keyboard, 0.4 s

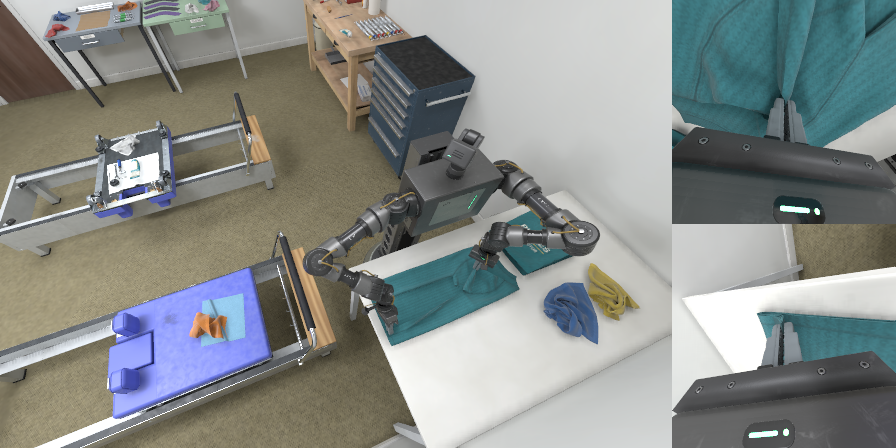R 206 1257 270, 21 82 -53, -30 57 76, 4. L 645 1242 554, 4 100 -9, -78 8 62, 4. Base. Camera 2081, -2 84 54, 100 2 0

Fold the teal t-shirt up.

R> d3 r10 s4 i12 j5 z24 L> d5 r3 s5 i4 j2 z24
